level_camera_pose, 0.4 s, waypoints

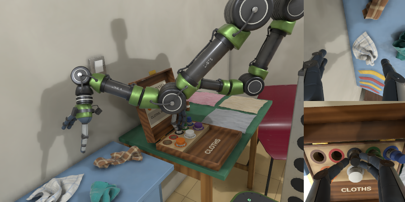R 90 506 972, 0 100 3, 58 -3 81, 23, tips 0 -20 145, 12 20 146, -12 19 146. L -340 384 720, -48 88 0, 62 33 -71, 126, tips 0 75 145, 12 -74 147, -12 -74 147. Base. Camera 1357, -3 34 94, 100 10 0
R523627493500600503558497581023t500500500i500500500m500500500 L415596430452588500562533429126t500500500i500500500m500500500 B500500500

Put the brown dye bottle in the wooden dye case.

R523625493500600503558498581025t500499500i500501500m500501500 L415596430452588500561533429126
